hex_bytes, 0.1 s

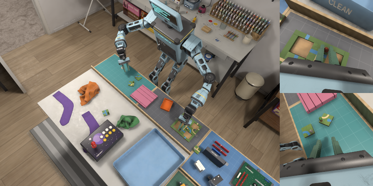R -48 1548 1331, 31 76 -57, -88 -1 -48, 33. L 438 1591 710, -33 77 -55, -85 1 53, 15. Base. Camera 1624, 5 83 56, 100 -5 0

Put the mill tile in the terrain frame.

89275F8AE87E7FD76CB2B7F38008097E784D7ECFF8800800800
